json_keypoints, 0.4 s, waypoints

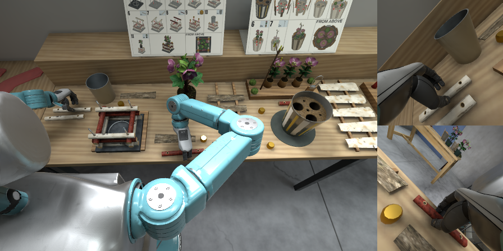R 333 -288 15, -4 -1 -100, -99 -10 4, 16, tips 16 32 124, 21 63 125, 4 63 125. L 572 248 36, 4 0 -100, -100 -1 -4, 27, tips 15 -25 124, 22 -68 125, 4 -68 126. Base. Camera 2 -293 787, 51 -1 -86, -2 -100 -1
{"right": {"points": [337.1, -287.0, 135.1, 350.8, -286.2, 14.6, 315.0, -289.6, 15.8], "thumb": [15.5, 31.6, 124.1], "index": [20.9, 62.7, 124.7], "middle": [4.2, 62.5, 124.8]}, "left": {"points": [566.9, 247.6, 156.2, 548.3, 247.5, 35.3, 595.5, 248.1, 37.3], "thumb": [15.2, -25.4, 124.5], "index": [21.5, -67.6, 125.1], "middle": [4.4, -67.7, 125.6]}, "base": [0.0, 0.0, 0.000]}

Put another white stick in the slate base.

{"right": {"points": [337.4, -287.2, 134.2, 343.5, -287.0, 13.8, 322.3, -289.0, 14.6], "thumb": [15.9, 39.7, 122.1], "index": [20.4, 57.1, 123.2], "middle": [4.4, 59.0, 123.3]}, "left": {"points": [569.2, 246.5, 135.7, 550.4, 246.4, 14.8, 598.1, 247.0, 16.8], "thumb": [15.3, -25.5, 124.5], "index": [21.5, -67.7, 125.1]}, "base": [-0.1, -0.2, 0.000]}
